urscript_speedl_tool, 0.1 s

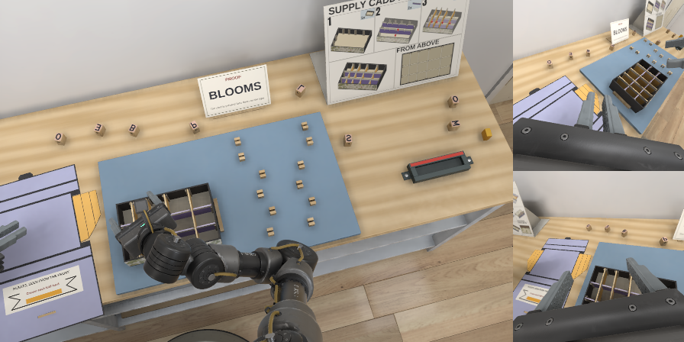R -282 1031 318, -52 57 64, 78 0 63, 90. L -537 1035 274, 49 57 66, 81 0 -59, 14. Base. Camera 2072, 0 93 37, 100 1 0

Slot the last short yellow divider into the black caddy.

halt
